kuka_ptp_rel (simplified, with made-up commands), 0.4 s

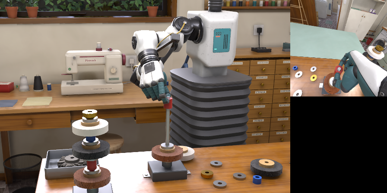R joints 41 44 89 44 -85 36, 580 -471 239, 20 36 -91, 88 -48 0, 11, tips 18 29 106, 17 65 108, 6 45 62, -10 42 56, -22 42 51. Torso joints 358. Base. Camera 1610 -899 551, -92 31 -25, 32 95 0

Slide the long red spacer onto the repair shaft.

PTP_REL {A1 -6.63, A2 -0.79, A3 -1.22, A4 -0.52, A5 7.52, A6 -0.83}
GRIP(0.0)
